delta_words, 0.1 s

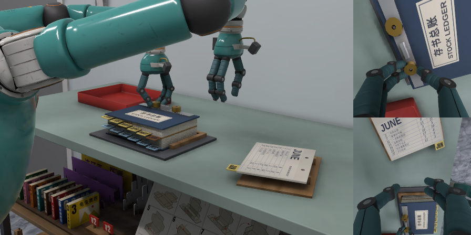R 128 237 1053, 0 100 0, -64 0 -77, 50, tips 0 -34 146, 12 33 147, -12 33 147. L -62 316 1265, -1 100 1, -88 -1 -47, 16, tips 0 15 145, 12 -21 147, -12 -14 146. Base. Camera 406, 0 28 96, 100 -1 0

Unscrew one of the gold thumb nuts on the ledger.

R right 0 close 1t500500500i500500500m500500500 L right 1 up 1 near 1 ccw 13 close 16t500469482i500529487m500523490 B500500500
